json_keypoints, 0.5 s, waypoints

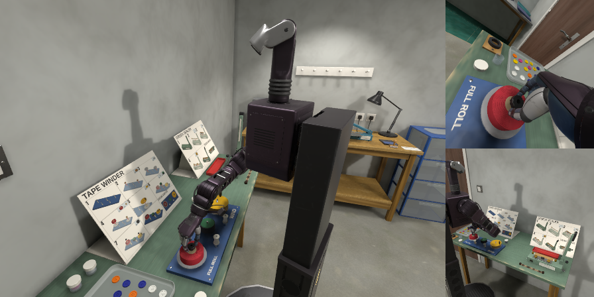R 218 233 78, -2 2 -100, 9 100 2, 15, tips 13 20 105, 13 57 105, 6 37 59, -8 34 52, -18 34 47. Base. Camera -209 622 686, 56 -74 -38, -80 -60 1
{"arm": {"points": [220.4, 230.0, 198.1, 216.9, 215.4, 77.8, 220.0, 250.1, 78.6], "thumb": [12.7, 19.9, 104.7], "index": [13.0, 57.4, 105.4], "middle": [5.7, 37.3, 58.7], "ring": [-7.9, 34.4, 52.0], "little": [-18.1, 34.2, 47.0]}, "base": [0.0, 0.0, 0.000]}

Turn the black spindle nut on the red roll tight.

{"arm": {"points": [220.5, 229.7, 198.8, 217.4, 218.9, 78.6, 219.8, 245.9, 79.2], "thumb": [-3.0, 26.1, 103.8], "index": [28.2, 52.0, 104.5], "middle": [5.6, 37.3, 58.7], "ring": [-7.9, 34.4, 51.7], "little": [-18.0, 34.2, 47.1]}, "base": [0.1, 0.2, 0.000]}
